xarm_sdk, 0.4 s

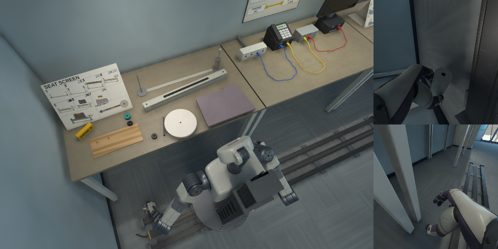R 250 -431 350, 49 8 -87, 17 -99 0, 60, tips 15 9 124, 24 84 125, 7 84 125, -10 40 66, -21 40 60. L 190 564 87, 24 67 -70, -90 42 9, 32, tips 15 -23 124, 24 -70 126, 6 -70 125, -10 -43 56, -22 -42 50. Base. Camera -175 379 1962, 45 -20 -87, -40 -92 1
right.set_servo_cartesian([250.3, -431.5, 350.4, 179.9, -30.0, 9.6])
right.set_gripper_position(532)
right.move_thumb(15.0, 9.1, 124.4)
right.move_index(23.7, 84.3, 125.5)
right.move_middle(6.6, 84.3, 125.0)
right.move_ring(-9.8, 40.0, 65.9)
right.move_little(-21.1, 39.5, 59.5)
left.set_servo_cartesian([190.0, 564.3, 87.1, 172.5, 45.1, -120.4])
left.set_gripper_position(285)
left.move_thumb(14.9, -22.7, 124.2)
left.move_index(24.2, -70.0, 125.6)
left.move_middle(6.0, -69.8, 125.1)
left.move_ring(-10.0, -43.0, 55.7)
left.move_little(-21.8, -41.6, 50.5)
base.move(0.0, 0.0, 0.0)

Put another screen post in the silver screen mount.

right.set_servo_cartesian([250.3, -431.4, 386.9, 179.9, -30.0, 9.6])
right.move_thumb(14.5, 9.3, 124.4)
right.move_index(23.7, 84.6, 125.5)
right.move_middle(6.6, 84.4, 125.1)
right.move_little(-21.7, 39.6, 59.1)
left.set_servo_cartesian([190.3, 563.7, 124.6, 172.6, 45.1, -120.3])
left.set_gripper_position(152)
left.move_thumb(17.4, -51.0, 114.8)
left.move_index(22.2, -55.0, 121.5)
left.move_middle(5.8, -56.4, 120.3)
left.move_ring(-9.9, -42.7, 55.7)
left.move_little(-21.4, -41.6, 50.4)
base.move(0.0, 0.1, 0.0)
